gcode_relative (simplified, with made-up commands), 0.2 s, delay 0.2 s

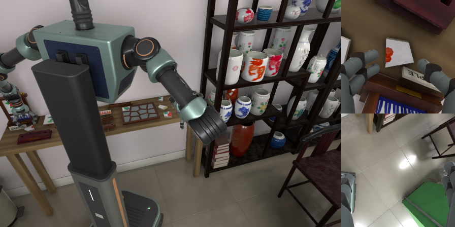R 274 -381 208, 40 -28 -87, 9 -94 34, 126, tips 0 -75 146, 12 74 147, -12 74 147. L 111 696 49, 0 0 -100, -86 50 0, 56, tips 0 37 145, 12 -36 147, -12 -35 147. Base. Camera -600 -559 946, 75 27 -60, 34 -94 0

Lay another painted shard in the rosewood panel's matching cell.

T2 G91 G1 X-1.3 Y-0.2 Z-13.9 A0.0 B0.0 C0.5 S55.8
